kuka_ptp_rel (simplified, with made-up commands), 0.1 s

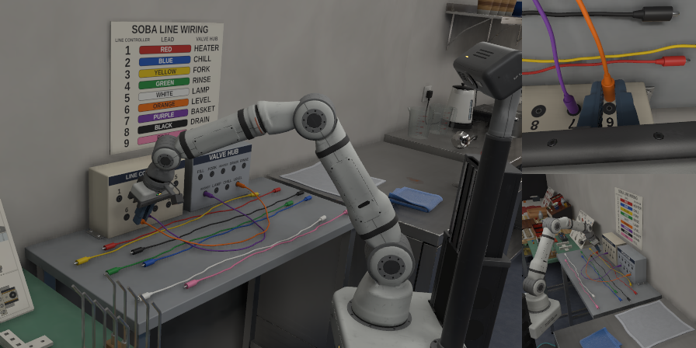R joints 7 29 88 -17 44 40, 703 -119 67, 33 -24 -91, 59 81 0, 13. Torso joints 370. Base. Camera 436 1271 681, -3 -95 -32, -100 0 9

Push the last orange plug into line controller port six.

PTP_REL {A1 -0.08, A2 0.21, A3 -0.21, A4 -0.38, A5 0.40, A6 0.61}
GRIP(0.3)
